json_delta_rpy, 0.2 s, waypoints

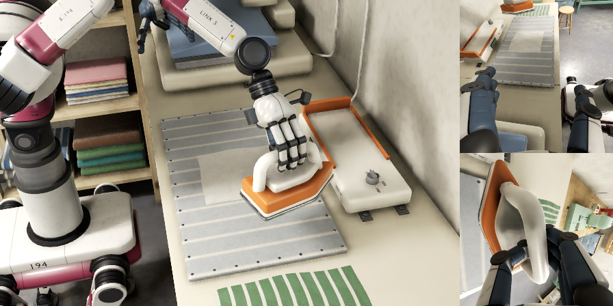R 634 -475 1054, 18 -62 -76, 23 -73 65, 0, tips 0 -5 142, 23 0 143, 0 6 146, -23 0 143. L 442 120 1079, 14 -79 -59, -99 -7 -14, 126, tips 0 76 145, 23 -74 147, 0 -74 147, -23 -74 147. Camera 364 -1320 1756, 13 78 -61, 98 -20 -4

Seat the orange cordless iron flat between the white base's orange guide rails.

{"right": {"position": {"x": 37.4, "y": 33.2, "z": 10.0}, "rotation": {"roll": 0.1, "pitch": -0.2, "yaw": 13.2}, "thumb": {"thumb_x": 0.0, "thumb_y": 21.6, "thumb_z": -12.7}, "index": {"index_x": 0.0, "index_y": -6.6, "index_z": -3.2}, "middle": {"middle_x": 0.0, "middle_y": -13.7, "middle_z": -6.8}, "ring": {"ring_x": 0.0, "ring_y": -6.1, "ring_z": -3.0}}, "left": {"position": {"x": -1.3, "y": 0.7, "z": 0.4}, "rotation": {"roll": 0.0, "pitch": 0.1, "yaw": 0.0}}}
